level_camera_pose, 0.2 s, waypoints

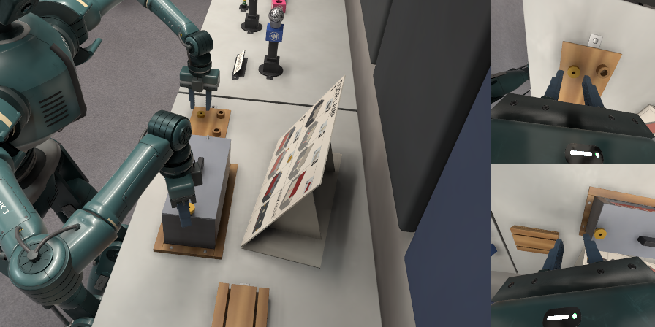R -87 744 657, 9 100 -4, -27 6 96, 38. L -93 874 1212, 0 100 0, 99 0 -13, 37. Base. Camera 927, 4 67 74, 100 -5 0
R478686414509600496473506596038 L477718553500600500599500487037 B500500500

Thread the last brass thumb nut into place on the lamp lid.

R479687424503600499443502582038 L477724553501600500599499487037
